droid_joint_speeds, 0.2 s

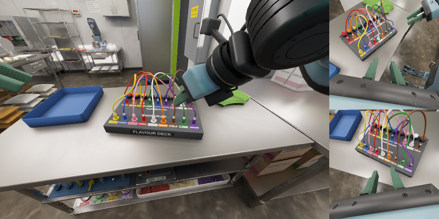R joints 149 37 -85 122 89 -73 58, 464 -50 1126, 53 36 -77, 56 -83 0, 32. L joints 140 75 -65 113 126 -84 -11, 416 281 1197, 34 -62 -71, -88 -47 0, 32. Torso joints 365. Base. Head 0 37. Camera 216 0 1280, 80 0 -60, 0 -100 0

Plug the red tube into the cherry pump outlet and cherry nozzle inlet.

[-0.05, 0.82, 0.35, 0.25, 0.63, 0.10, -1.09, 0.71, 0.00, 0.00, 0.00, 0.00, 0.00, 0.00, 0.00, 0.71, 0.000, 0.000, 0.000, 0.00, 0.00, 0.00]
